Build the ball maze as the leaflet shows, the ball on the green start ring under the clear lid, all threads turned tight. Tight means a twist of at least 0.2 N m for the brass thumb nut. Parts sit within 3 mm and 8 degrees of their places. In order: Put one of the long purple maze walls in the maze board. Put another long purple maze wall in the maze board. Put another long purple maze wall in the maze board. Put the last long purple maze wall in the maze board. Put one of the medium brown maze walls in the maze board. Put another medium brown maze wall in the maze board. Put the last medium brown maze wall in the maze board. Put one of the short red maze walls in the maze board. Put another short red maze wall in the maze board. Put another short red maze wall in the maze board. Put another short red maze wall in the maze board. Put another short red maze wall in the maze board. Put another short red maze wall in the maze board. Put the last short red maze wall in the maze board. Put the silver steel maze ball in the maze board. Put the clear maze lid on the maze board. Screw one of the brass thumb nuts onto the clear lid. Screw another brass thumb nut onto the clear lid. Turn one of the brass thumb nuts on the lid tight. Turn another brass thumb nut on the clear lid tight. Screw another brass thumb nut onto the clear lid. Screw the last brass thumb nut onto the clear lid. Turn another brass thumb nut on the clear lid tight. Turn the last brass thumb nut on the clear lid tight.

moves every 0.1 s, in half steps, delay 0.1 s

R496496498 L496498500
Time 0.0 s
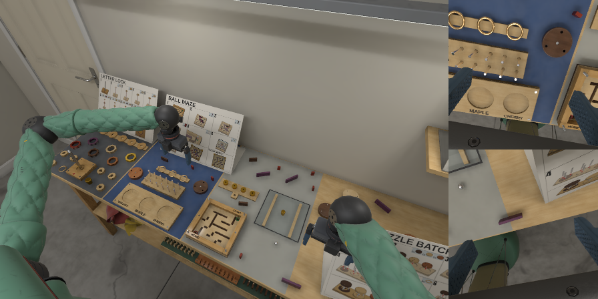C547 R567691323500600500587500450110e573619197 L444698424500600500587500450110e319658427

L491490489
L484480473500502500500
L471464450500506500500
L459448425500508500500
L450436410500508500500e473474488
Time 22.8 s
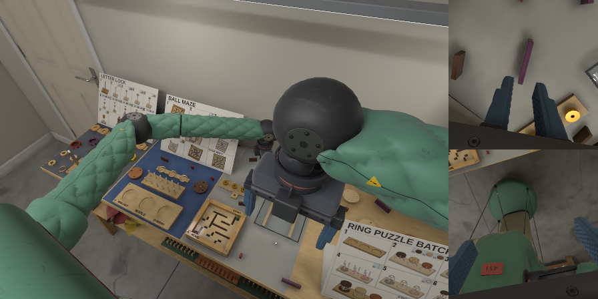C547 R520600299497600496587500451110e621575232 L537729438500600500513500401023e413650418

L498528496500502500500
L500546496
L506554498e531534486
L508550501e531530486
L504540500e525526488
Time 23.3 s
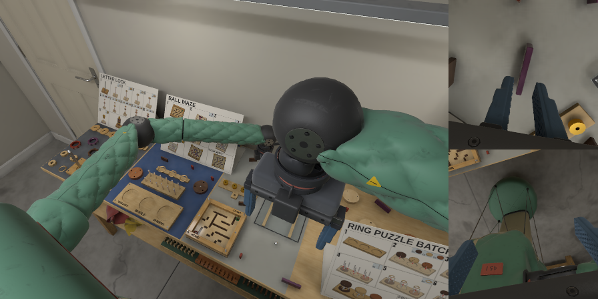C547 R520600299497600496587500451110e621574232 L538739437500600500513500401023e416655417

L498524500e519520493
L498508498500500498500
L496502498500500498477
L496498500
hold
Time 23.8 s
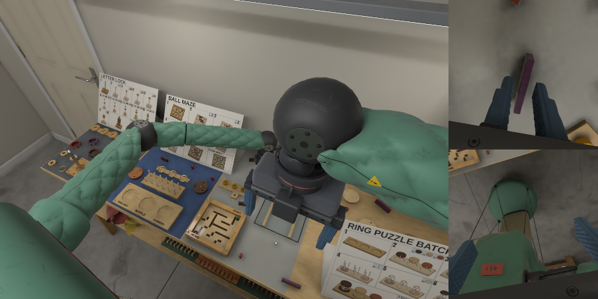C547 R520600299497600496587500451110e621575232 L538744437500600500513500401023e416657416

hold
hold
hold
hold
hold
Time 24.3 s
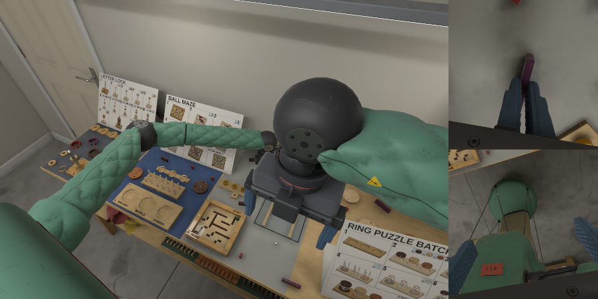C547 R520600299497600496587500451110e621575232 L538744438500600500513500401007e416657416

R498504504500502500500 L498490500
R505516510500506500500 L496476498
R516540523500514500491 L494452498
R527564538500524498500e518540505 L492426497
R535584552502530498492e520546507 L483414485500504500500
R538594559502532498500e519550509 L469420460498510500500
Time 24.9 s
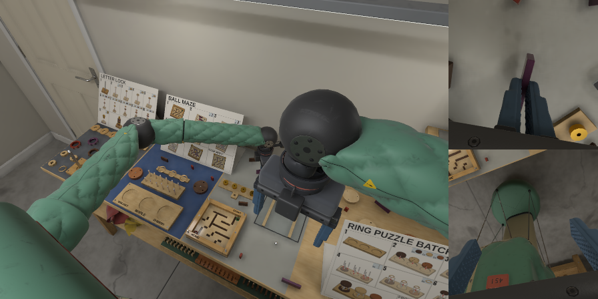C547 R525611305497600496580500440094e624581233 L537733437501600500512500401007e413651418

R540596559502534498493e519554511 L454442437498514502500
R540596559502534498500e517554513 L445466422498516502500
R540598559502534498492e517552515 L442482412496520502500
R542598559502534498500e515550517 L442492410496520500500
R542598559502534498493e513548521 L442494410496520500500
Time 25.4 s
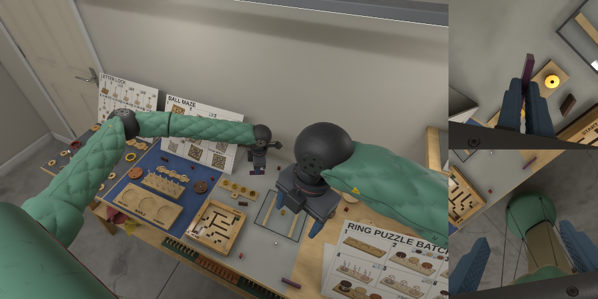C547 R537636320497600497559500419079e628593235 L525723419500600499498499400007e399646420

R542600559502534498500e513548521 L442498410496522502500
R539602549502536498491e508548523 L444498410496522502500
R534610536502538498500e509550519 L442500410496520502500
R523616518502540496492e509552515 L442502410496520502500
R514616497502542496500e510552503 L442506410498520502500
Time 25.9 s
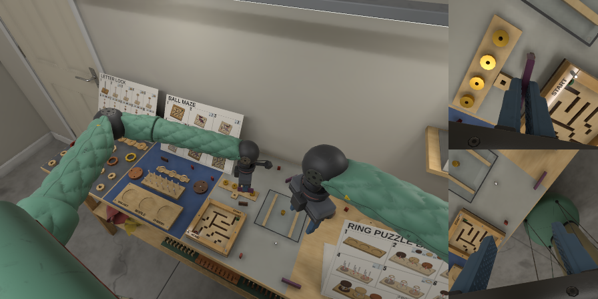C547 R547664333497600498531499405055e631605238 L511723397499600497480496402007e388647421

R505620480502542498491e508554497 L440508408498522502500
R498616470502540498500e508554495 L442510410496520502500
R494616464500540498491e508554495 L444512412496520502500
R495618462500542498500e504554498 L444516412498520502500
R494614464500540498492e506552496 L449526422498518502500
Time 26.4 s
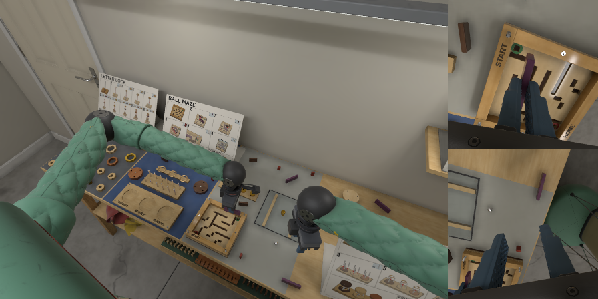C547 R548698326499600500490500401037e632618235 L495726371497600495461494408007e382649420

R496612464500538498500e504558496 L458536437498514502500
R496608466500536498494e502554502 L471538458498510500500
R496598468500532498500e502548504 L483534479
R496574478500524498500 L494518496
R495552486500514500500
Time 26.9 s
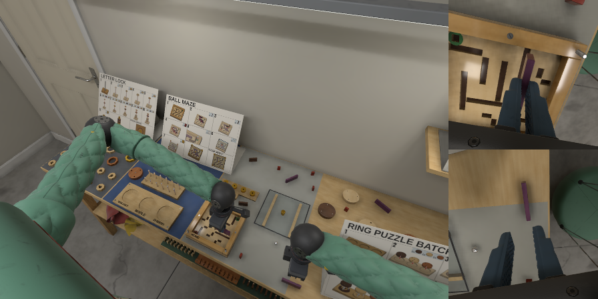C547 R548725318500600499461499408023e633631234 L489735362496600494454493411007e380655419

R496526494 L498498500500500500500
hold
hold
hold
hold
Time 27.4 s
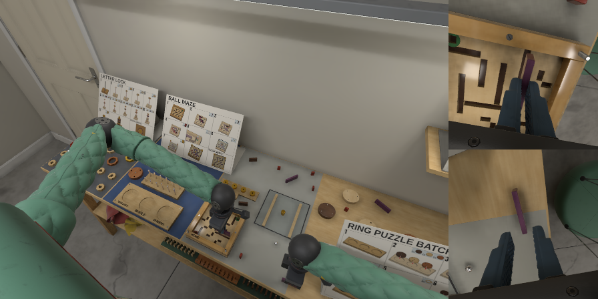C547 R548729317500600500459499409023e633633234 L489735362496600494454493411007e381655419

hold
R498496502
hold
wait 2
L496508500
R498502500 L494520500502500500500
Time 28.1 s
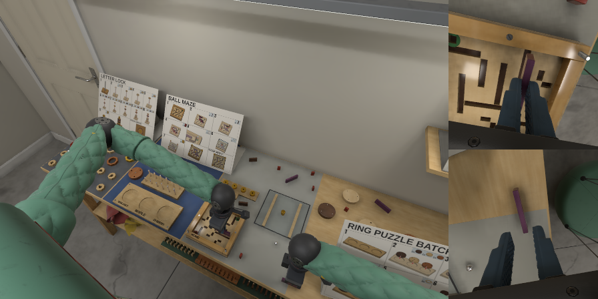C547 R548729317500600500459500409023e633633234 L489736362496600494454493411007e381655419

R498518500 L494524500
R500538500 L494520498
R504552498 L496514498
R508556495e497522514 L498510498
R506546496e499516512 L500504498
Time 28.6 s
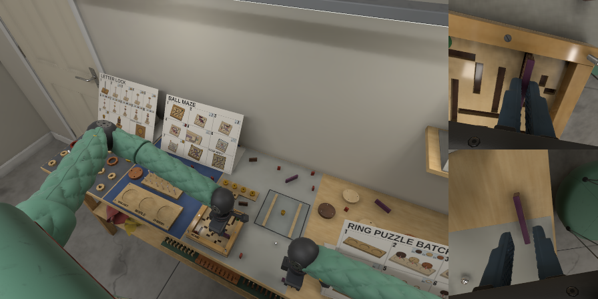C547 R549739317500600499459499409023e633637236 L489741362496600495454494411007e381658418

R500530498e499514512 L502502498
R498516498e499506512 L502502498
R498508498e497506512 L504502500
R498500500 L500500502502500498500
L500500500504500496500
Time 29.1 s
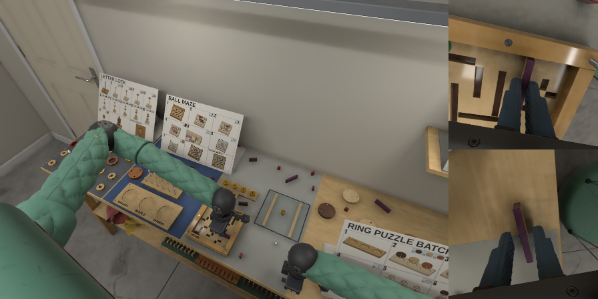C547 R550744317500600499459499409023e633639237 L489742362495600495454493411007e382659418

L498504500509500493500
L496506500511500493500
L496504500506500494500
L496502500
hold
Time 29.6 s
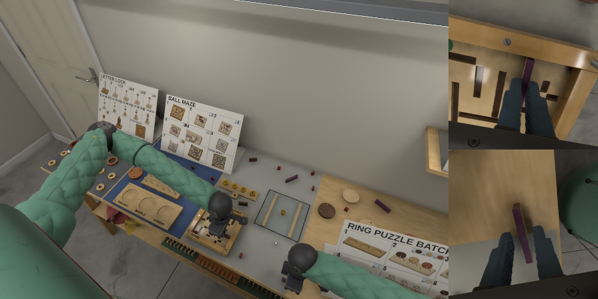C547 R550744317500600500459500409023e633639237 L489742362500600500454500411007e380659418

hold
R496498500500502498477 L496502500502500500510
L496502500502500500507
R496496500500500500500
hold
R498488498 L498486498
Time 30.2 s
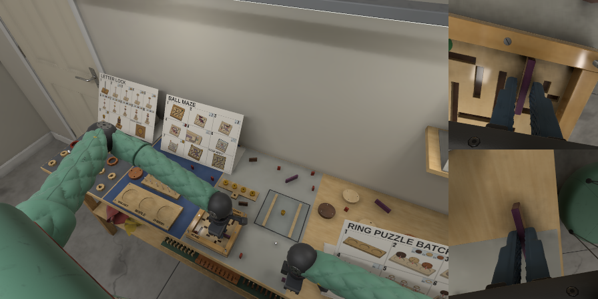C547 R549744317500600500458500409007e633639237 L489743362500600501454501411014e380660418

R498472498 L498468498e506480504
R492442503 L485446507500496500500e488466505
R483410509 L466428522500492500500e456456505
R464404530 L439430542500484500503e420456499
R438428560498502500500 L414446560500476500500e389460488
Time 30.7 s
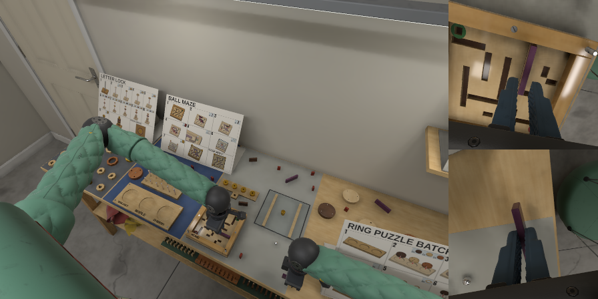C547 R548731318500600500458500409007e633632238 L485731365500600501457501410014e371651419

R418456587 L397464573498470500500e367470475
R409478598496502502500 L394472579498470500500e364474467
R409490598 L395474577500470500500e370476459
R411496594500502502500 L397472571500470500500e379474454
R409496594500502502500 L395472571500470500504e377470448
